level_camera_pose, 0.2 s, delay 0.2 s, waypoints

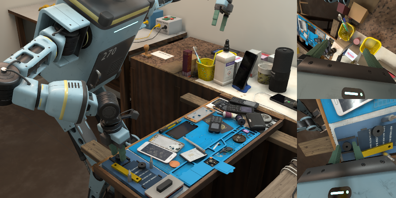R -102 739 977, 12 99 12, 69 1 -72, 36. L 348 510 1724, -25 89 -38, 50 46 74, 110. Base. Camera 1535, 0 47 88, 100 0 0
R474685494512599512569501428036 L587628681475589462550546574110 B500500500

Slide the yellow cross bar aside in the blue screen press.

R475674493516598511560499420036 L587627681475589462550545574110
